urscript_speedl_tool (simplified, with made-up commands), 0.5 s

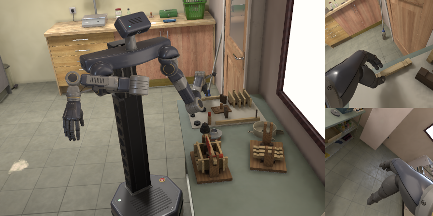R -429 757 1227, 0 100 0, 0 0 -100, 96, tips 15 -12 123, 21 106 124, 4 106 125, -13 107 122, -28 104 102. L 258 1059 2151, 26 97 3, 10 1 -100, 25, tips 15 -27 124, 24 -67 125, 7 -67 126, -10 -40 66, -22 -39 59. Base. Camera 1908, -3 48 88, 100 7 0

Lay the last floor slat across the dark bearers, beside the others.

right: speedl(in_tool([0.000, 0.001, 0.000, 0.00, 0.00, 0.00]), a=5)
right: rq_move(0)
right: set_thumb([0.000, 0.000, 0.000])
right: set_index([0.000, 0.000, 0.000])
right: set_middle([0.000, 0.000, 0.000])
right: set_ring([0.000, 0.000, 0.000])
right: set_little([0.000, 0.000, 0.000])
left: speedl(in_tool([-0.007, -0.010, 0.016, -0.01, 0.02, -0.04]), a=5)
left: rq_move(187)
left: set_thumb([0.000, 0.000, 0.000])
left: set_index([0.000, 0.000, 0.000])
left: set_middle([0.000, 0.000, 0.000])
left: set_ring([0.000, 0.000, 0.000])
left: set_little([0.000, 0.000, 0.000])
set_base([0.000, 0.000, 0.000])
